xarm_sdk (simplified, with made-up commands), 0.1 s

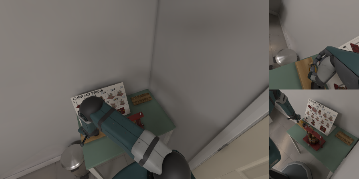R 544 323 61, 0 0 -100, 85 53 0, 3, tips 18 33 107, 19 58 108, 6 44 65. Base. Camera 14 144 1014, 64 -26 -72, -38 -93 0
arm.set_servo_cartesian([543.9, 323.3, 61.1, 179.7, 0.0, 122.2])
arm.set_gripper_position(29)
arm.move_thumb(17.7, 32.9, 106.9)
arm.move_index(18.7, 58.0, 108.0)
arm.move_middle(6.4, 44.2, 65.0)
base.move(0.0, 0.0, 0.0)

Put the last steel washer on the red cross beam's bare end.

arm.set_servo_cartesian([563.8, 279.6, 90.9, 179.8, 0.0, 117.7])
arm.set_gripper_position(0)
arm.move_thumb(17.7, 36.6, 104.8)
arm.move_index(19.3, 54.4, 106.2)
arm.move_middle(6.4, 44.4, 64.6)
